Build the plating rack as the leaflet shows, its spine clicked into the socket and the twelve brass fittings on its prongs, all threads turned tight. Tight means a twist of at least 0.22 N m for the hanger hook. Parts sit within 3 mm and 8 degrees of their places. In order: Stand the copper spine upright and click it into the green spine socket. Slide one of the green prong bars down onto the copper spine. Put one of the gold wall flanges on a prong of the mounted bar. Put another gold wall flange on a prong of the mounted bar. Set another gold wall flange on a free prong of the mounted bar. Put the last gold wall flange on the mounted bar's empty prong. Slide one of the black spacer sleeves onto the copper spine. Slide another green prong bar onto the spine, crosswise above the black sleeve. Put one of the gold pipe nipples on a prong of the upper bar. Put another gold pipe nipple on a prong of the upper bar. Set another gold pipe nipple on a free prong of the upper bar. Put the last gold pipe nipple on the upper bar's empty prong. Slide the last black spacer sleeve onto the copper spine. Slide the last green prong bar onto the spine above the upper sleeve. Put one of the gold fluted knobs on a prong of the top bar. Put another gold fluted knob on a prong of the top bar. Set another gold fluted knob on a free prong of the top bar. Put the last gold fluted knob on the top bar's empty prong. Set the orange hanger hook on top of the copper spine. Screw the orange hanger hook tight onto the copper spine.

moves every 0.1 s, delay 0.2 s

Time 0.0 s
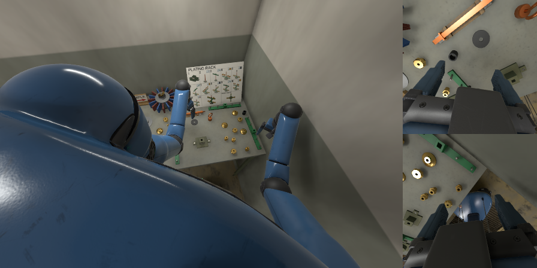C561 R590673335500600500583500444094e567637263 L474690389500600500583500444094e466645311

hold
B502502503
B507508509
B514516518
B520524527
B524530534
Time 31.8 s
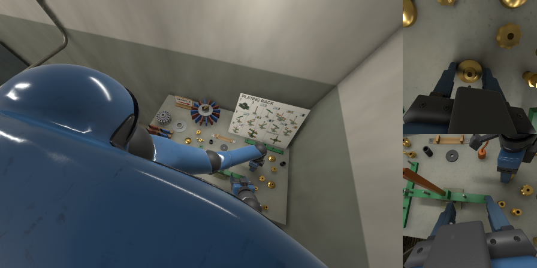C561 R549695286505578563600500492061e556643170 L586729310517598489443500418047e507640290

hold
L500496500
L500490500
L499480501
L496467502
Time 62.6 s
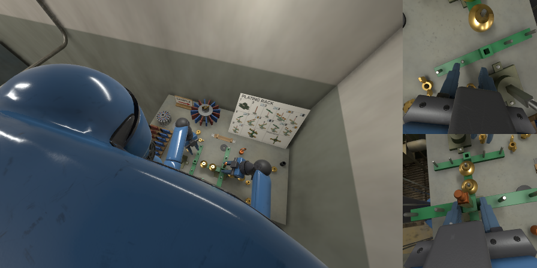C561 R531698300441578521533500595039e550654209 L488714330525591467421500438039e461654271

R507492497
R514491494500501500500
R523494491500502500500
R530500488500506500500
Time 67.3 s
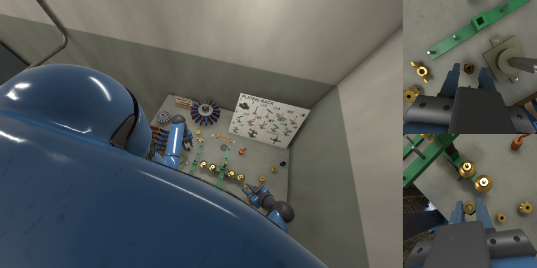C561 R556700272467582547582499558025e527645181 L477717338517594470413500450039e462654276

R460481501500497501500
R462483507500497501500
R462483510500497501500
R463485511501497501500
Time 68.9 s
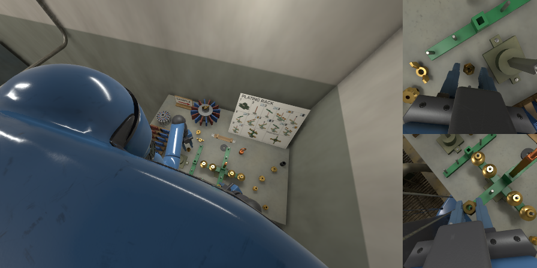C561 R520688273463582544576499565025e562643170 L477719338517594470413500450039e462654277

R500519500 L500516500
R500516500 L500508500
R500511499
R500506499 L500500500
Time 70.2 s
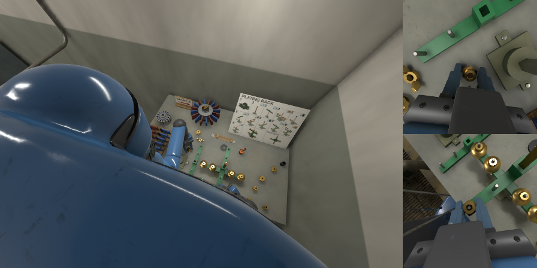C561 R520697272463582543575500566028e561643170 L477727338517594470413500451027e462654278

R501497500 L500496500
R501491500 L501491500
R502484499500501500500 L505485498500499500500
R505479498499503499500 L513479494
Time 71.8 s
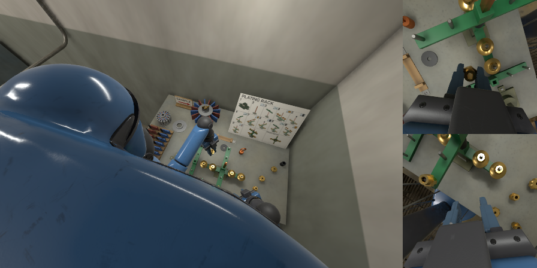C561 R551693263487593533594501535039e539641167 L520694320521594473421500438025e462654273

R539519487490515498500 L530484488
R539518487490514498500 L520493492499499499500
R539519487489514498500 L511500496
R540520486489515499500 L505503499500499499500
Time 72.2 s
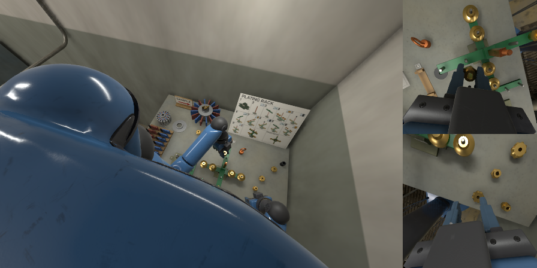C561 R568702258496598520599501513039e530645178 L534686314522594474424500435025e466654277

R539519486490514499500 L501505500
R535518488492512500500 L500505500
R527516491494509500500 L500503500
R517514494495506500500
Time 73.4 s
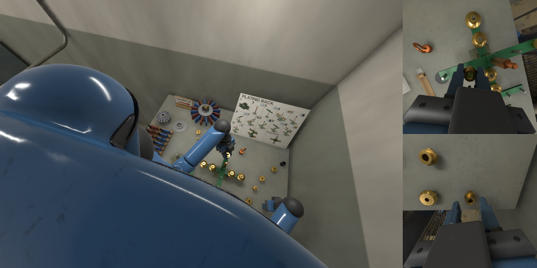C561 R591717250500600500599500484039e533651196 L536688313523594474425500434025e466654277

hold
R500511500 L500504500500501501500
R500522500500501500500 L501509500500502501500
R500522500 L502514500
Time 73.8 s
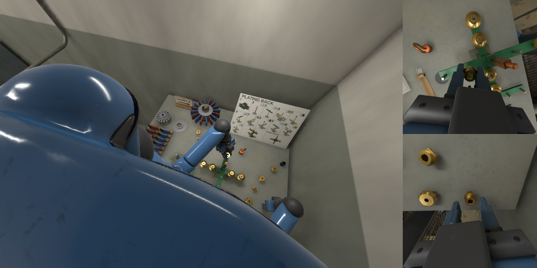C561 R591720250500600500599500484039e533651196 L536689313522594474425500434025e466654277

R501516500 L501518500
R501508500 L500516500
R500502500 L499511500
L499506500
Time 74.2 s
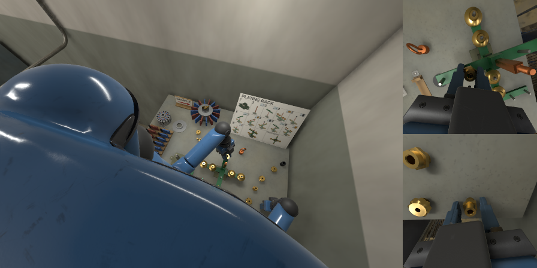C561 R591727250500600500599500483039e534651197 L536696313522594473424499435025e465654276

hold
hold
R500500500500500500475 L500500499500500500514
hold
hold
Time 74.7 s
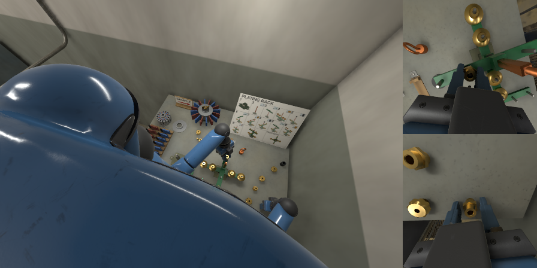C561 R591727250500600500599500483039e534651197 L536697313522594474424500435025e465654276

hold
hold
hold
R500498500 L500499500
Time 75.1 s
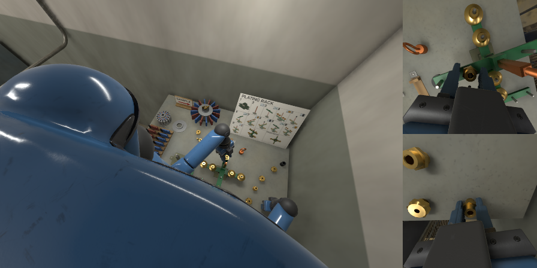C561 R591727250500600500599500483025e534651197 L536697313522594474424500435039e465654276

R499493501 L500494500
R498488503 L499488501
R494484509 L496483501500499500500
R489480517500501500500 L493481502500497500500
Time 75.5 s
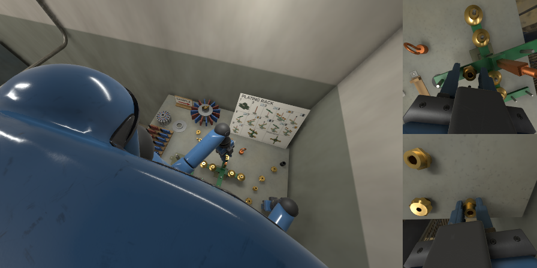C561 R591724250500600500599500483025e534651196 L536695313522594474424500435039e465654276

R483479526500502500500 L488484502500496500500
R479480534500502500500 L484489503500496500500
R476481539500502500500 L480494504500495500500
R474480542500503501500 L477498505500494500500
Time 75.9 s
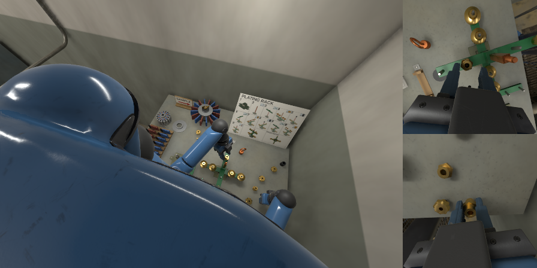C561 R584716261501600500598499481025e539652195 L531688314524594475427500431039e463654275

R473479542500503501500 L475501503500493500500
R473479542500503501500 L473503500500492500500
R473479542500503501500 L473504494500491500500
R474479542500503500500 L475504487500491500500
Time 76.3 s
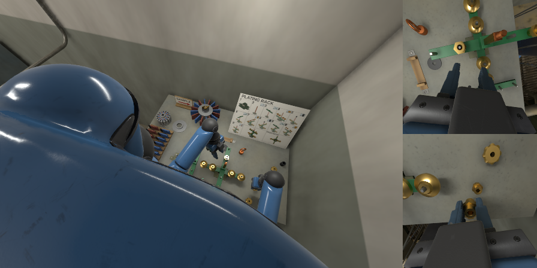C561 R574708277501600499597499478025e546653200 L522688316526594477434500425039e459654270

R474479542501503500500 L476505480500491501500
R474479541500503501500 L477505475500490501500
R474479541500503501500 L479505470500490500500
R473479542500503500500 L481505469500491500500
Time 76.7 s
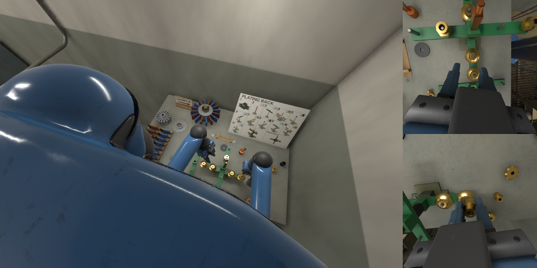C561 R561698297501600499596499473025e552654220 L510690307529594482447500415039e449651254

R473479542500503500500 L486504476500493500500
R474479541 L492502485500496500500
R476481539501502501500 L497501493
R478484536501502500500
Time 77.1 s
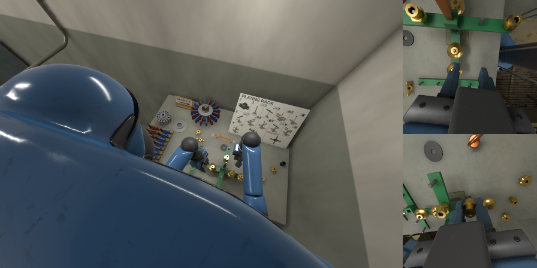C561 R549689316501600499595499469025e551650239 L504692297531594485456500410039e439646242

R484491527
R490499517500501500500
R495503507
R498504501
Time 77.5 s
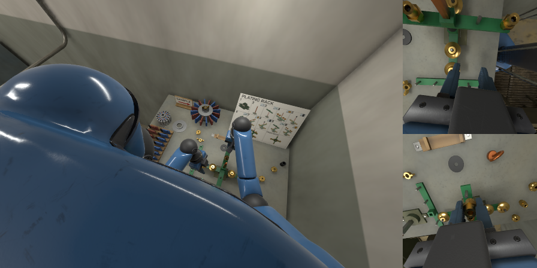C562 R542685327501600499594499467025e548645250 L504692296531594485456500410039e438645241

R500504499
R501504500
hold
R500501500
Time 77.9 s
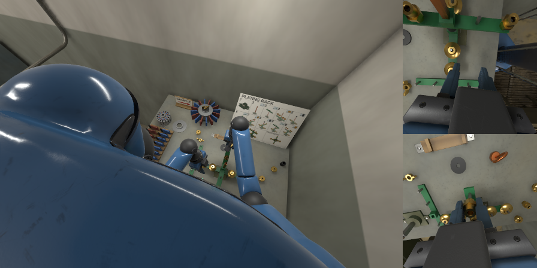C561 R541687328501600499594499466025e548645251 L504692297531594485456500410039e438645242

hold
hold
R499500498501500501500
R499501497
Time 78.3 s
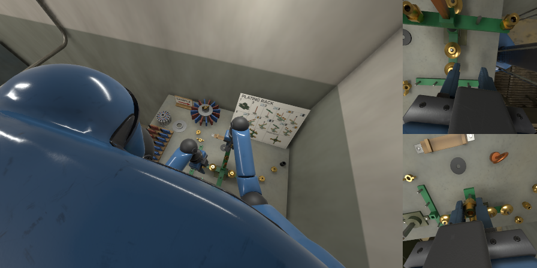C561 R541687328501600499594499466025e548645251 L504692297531594485456500410039e439645241

R499504498
R500507500
R500513500
R500518500
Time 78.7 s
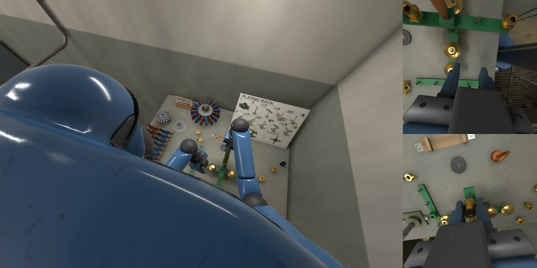C561 R541689328500600500594500466025e548646250 L504692297531594485456500410039e438645242

R500517499
R500512499
hold
R499501499
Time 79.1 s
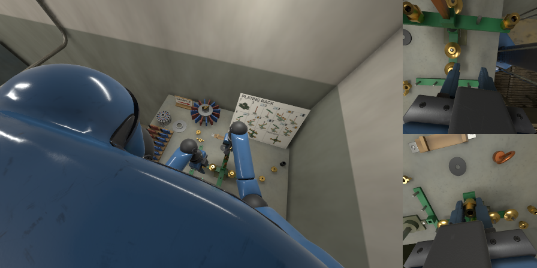C561 R541696328500600500594500466025e548646248 L504692297531594485456500410039e438645241

R499500499
hold
R500500499500500500516
hold
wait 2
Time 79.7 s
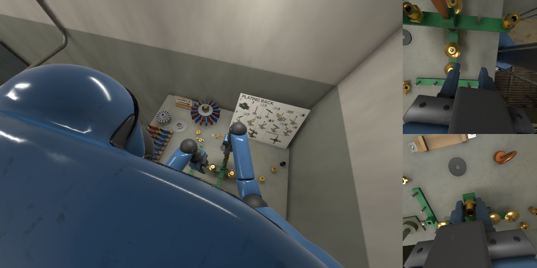C561 R541697328500600500594500466025e548647248 L504692297531594485456500410039e438645241

hold
hold
R500498500
R500493500
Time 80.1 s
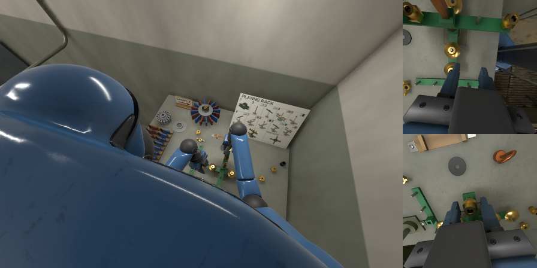C561 R541697328500600500594500466041e548647248 L504692297531594485456500410039e439645242

R501486500
R504479499
R509475498 L500498500
R515477496501501500500 L501494499
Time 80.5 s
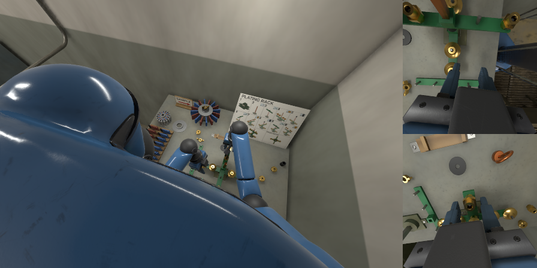C561 R541692327500600501594500466041e548646248 L504692297531594485456500410039e439645242

R521482495501501499500 L503488497
R526488494501501499500 L510484492500499500500
R531492493502502499500 L518482487500498500500
R538498491502502499500 L526488481500497500500
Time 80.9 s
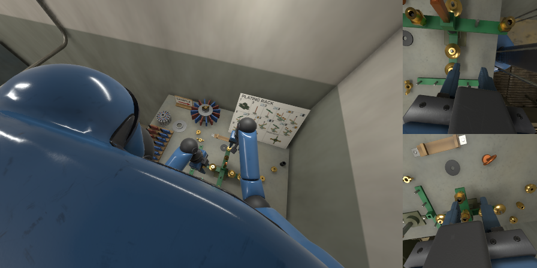C561 R550683325501600502594500465041e551647248 L506687295531594485457500410039e437645244

R544503490502502499500 L532495476500496500500
R549506489503503498500 L538502473499495499500
R552509488504503498500 L542507472499495499500
R553511487504503498500 L545509473500494500500
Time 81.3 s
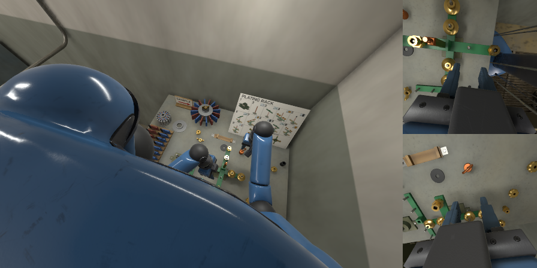C561 R569683321502600506592500462041e556649242 L519685285532594487462500407039e432647258

R554510487504503498500 L547510476500494500500
R553510488504503498500 L549511481499494499500
R552510488503503498500 L550511486499494500500
R549509488503502498500 L551510492500493500500
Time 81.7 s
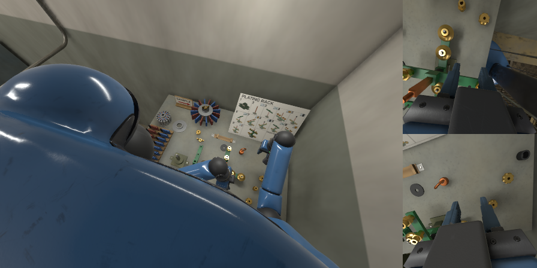C561 R592688316505599512591501458041e561650237 L539689275533594490470500404039e443652270

R543508490503502498500 L551510497500493499500
R531506493 L551512501500494499500
R519503496 L550514503500494500500
R509501498500501499500 L546521504500495500500
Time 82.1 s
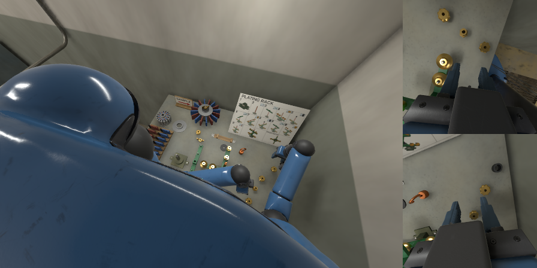C561 R609692312507599515589501455041e564650236 L559693273533594493479500402039e458654273

L540529504500495500500
L529534503500496499500
L518535503500497499500
L508529502
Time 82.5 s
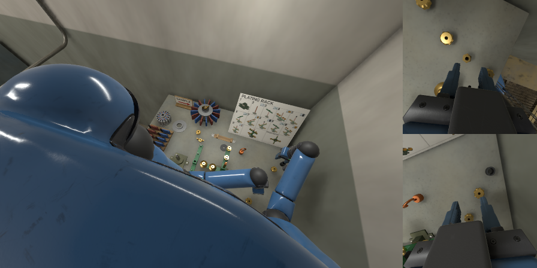C561 R613692311508599515589500454041e566650236 L579706274534594496487500401039e480652274

L503520501
L500513501
L499508501
L499505500
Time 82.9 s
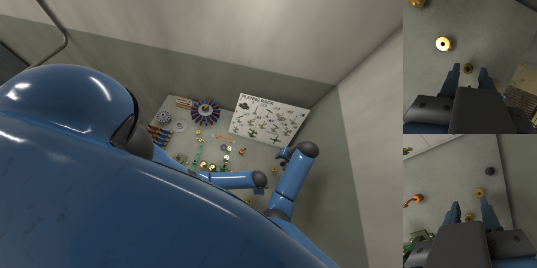C561 R613692311508598515589500454041e566650236 L582715274534594496489500401039e483652274

L499504500
hold
L500501500
hold
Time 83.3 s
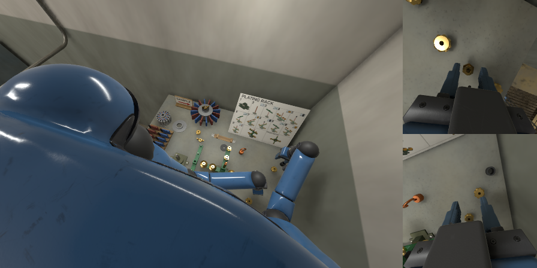C561 R613692311508598515589500454041e566650236 L582717275534594496489500401039e483652274

hold
L499511501
L499522501
L499522501
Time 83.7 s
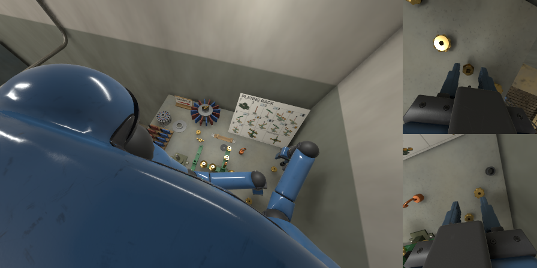C561 R613692311508598515589500454041e566650236 L582718275534594496489500401039e483652274

L500516500
L500508500
L500502500
hold
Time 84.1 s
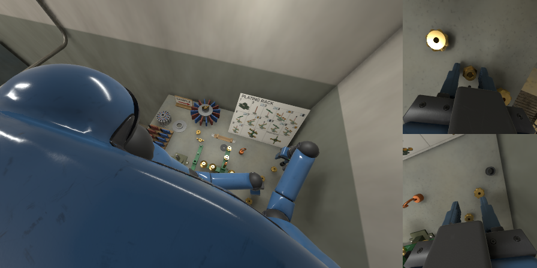C561 R613692311508598515589500454041e566650236 L581727275534594496489500401039e484651274

hold
L500499500500500500475
hold
L500500500
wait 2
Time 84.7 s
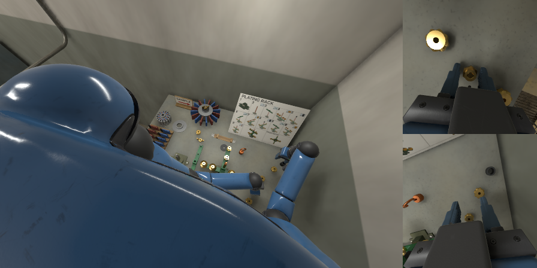C561 R613692311508598515589500454041e566650236 L582727275534594496489500401025e484651274

hold
R501501500 L499499500
R504504501501500500500 L497495500
R509508501502501499500 L494487500
R518517502503503498500 L487477502
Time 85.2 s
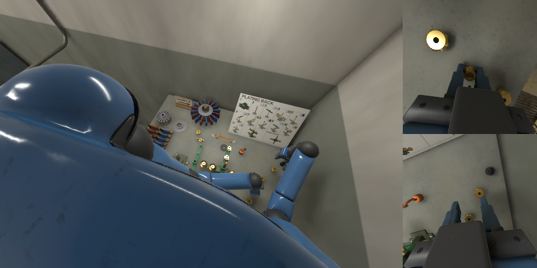C561 R613693311508598516589500454041e566650236 L581727275534594496489500401025e484651274

R527525504505504497500 L479468503500498500500
R533530505507505496500 L472464505500496500500
R535532505507506495500 L466464507500494500500
R530531504506505496500 L462466508500493500500
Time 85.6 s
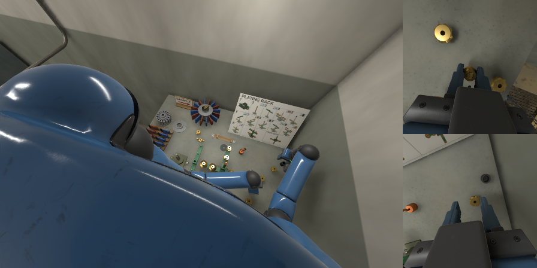C561 R623701313512597521587500450041e569649236 L574715276534594497491500400025e473653274

R523527503505504497500 L459468508500492500500
R513519502504503498500 L457471509500492500500
R505512501 L455473509500492500500
R501507500 L454474510501492500500
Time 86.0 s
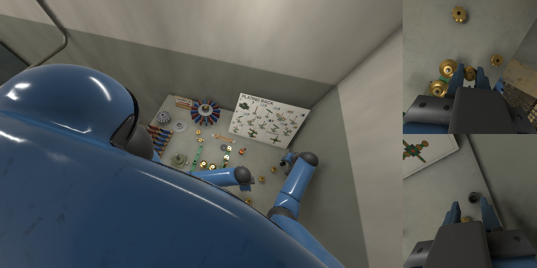C561 R634714314518594528583501444041e573648238 L557701279535594500501500400025e455654272

R500505500500500499500 L455475510501493500500
L457477509500493500500
L461481508500494501500
L472489506500496501500
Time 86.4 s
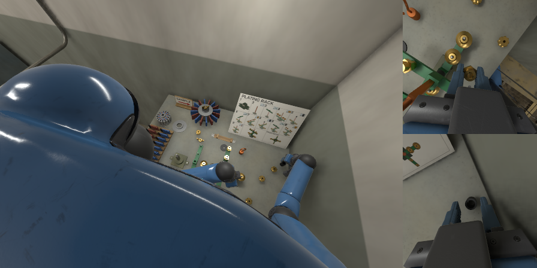C561 R635717315519594529583500444041e573647238 L538690283535594504512500401025e438651269

L482498504500497500500
L491503502
L497504500
L500505500
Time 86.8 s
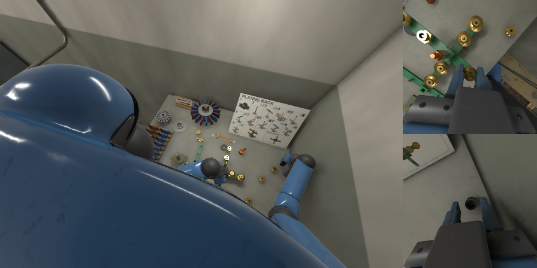C561 R635717315519594529583500444041e573647238 L527686286534594506518500402025e431648267

L500505500
hold
hold
hold
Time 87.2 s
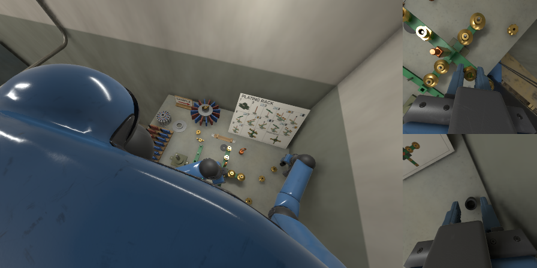C561 R635717314519594529583500444041e573647238 L526688286534594506518500402025e429648266

R500511499 L500503500
R500521499 L500508500500501500500
R500521500 L500514500
R500515500 L500517500
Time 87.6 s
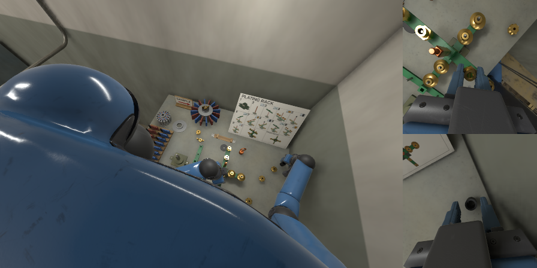C561 R635721314519594528583500444041e574647239 L526689286534594506518500402025e429648266

R500508500 L500516500
L500511500
L500505500
hold
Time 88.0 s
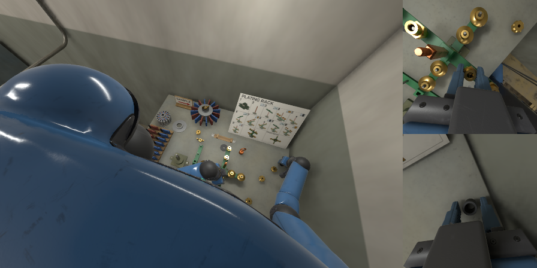C561 R635727314519594529583500444041e574646240 L526696286534594506517500402025e428647266

hold
hold
R500500500500500500475 L500500500500500500515
hold
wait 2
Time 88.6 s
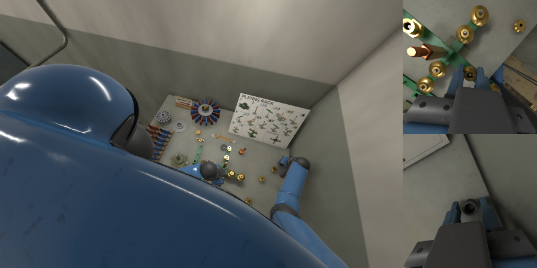C561 R635726314519594529583500444041e574646240 L526697286534594506517500402025e428647266

hold
hold
hold
hold
